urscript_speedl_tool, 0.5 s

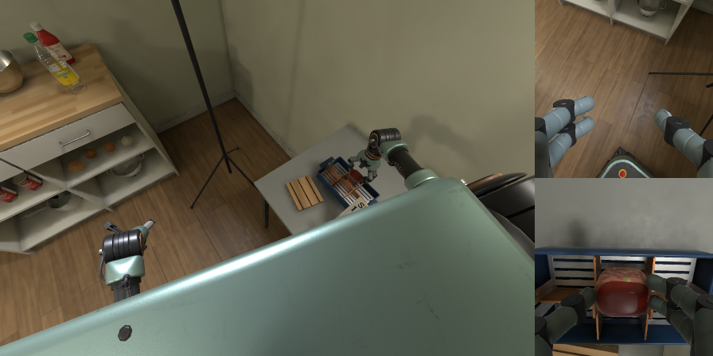R 385 783 426, 1 100 -1, 64 -1 -77, 50, tips 0 -36 145, 12 30 146, -12 32 147. L -428 708 148, -41 87 28, 57 0 82, 59, tips 0 39 145, 12 -37 147, -12 -38 147. Base. Camera 877, 0 89 46, 100 0 0

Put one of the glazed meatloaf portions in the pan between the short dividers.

speedl(in_tool([0.000, 0.000, 0.060, 0.01, 0.01, 0.00]), a=5) # right
rq_move(184) # right
set_thumb([0.000, 0.000, 0.000]) # right
set_index([0.000, 0.000, 0.000]) # right
set_middle([0.000, 0.000, 0.000]) # right
speedl(in_tool([0.000, 0.000, -0.001, 0.00, 0.00, 0.00]), a=5) # left
rq_move(135) # left
set_thumb([0.000, 0.000, 0.000]) # left
set_index([0.000, 0.000, 0.000]) # left
set_middle([0.000, 0.000, 0.000]) # left
set_base([0.000, 0.000, 0.000])
